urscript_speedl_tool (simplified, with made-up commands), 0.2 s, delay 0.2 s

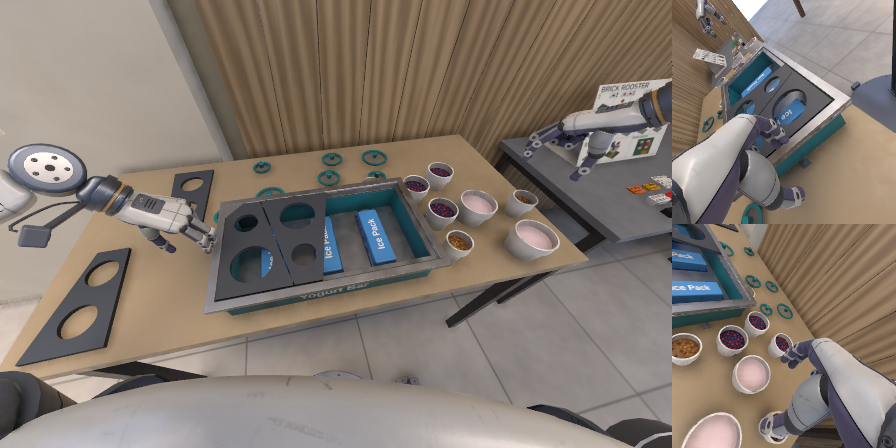R 470 300 406, 0 100 0, -66 0 75, 80, tips 15 -1 125, 24 95 126, 7 94 125, -10 40 66, -22 39 60. L -315 406 262, 0 100 0, -100 0 -8, 62, tips 15 -8 125, 23 -85 126, 7 -85 125, -10 -40 66, -21 -40 59. Base. Camera 537, 0 78 62, 100 0 0

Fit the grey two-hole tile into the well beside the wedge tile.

right: speedl(in_tool([0.000, 0.000, 0.000, 0.00, 0.00, 0.00]), a=5)
right: rq_move(45)
right: set_thumb([0.000, 0.000, 0.000])
right: set_index([0.000, 0.000, 0.000])
right: set_middle([0.000, 0.000, 0.000])
right: set_ring([0.000, 0.000, 0.000])
right: set_little([0.000, 0.000, 0.000])
left: speedl(in_tool([-0.036, 0.197, 0.061, -0.03, -0.01, -1.18]), a=5)
left: rq_move(90)
left: set_thumb([0.000, 0.000, 0.000])
left: set_index([0.000, 0.000, 0.000])
left: set_middle([0.000, 0.000, 0.000])
left: set_ring([0.000, 0.000, 0.000])
left: set_little([0.000, 0.000, 0.000])
set_base([0.000, 0.000, 0.00])
